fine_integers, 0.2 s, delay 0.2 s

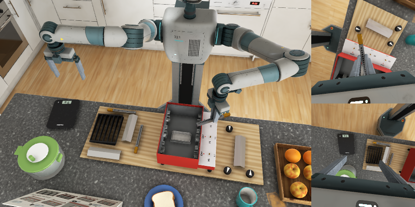R 517 -546 1315, 0 0 -100, 0 100 0, 128. L 554 184 1144, 0 1 -100, 87 49 0, 15. Base. Camera 1288 76 2193, -59 -15 -79, -18 98 -5
51725,-54557,131538,7,-31395,1,12800,55408,18440,114405,-15844,-27109,-83,1495,0,0,0

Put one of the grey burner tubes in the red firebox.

51715,-54588,131517,7,-31406,-12,12800,51259,7080,113905,-20977,-23366,-57,30,-13,-4,-1
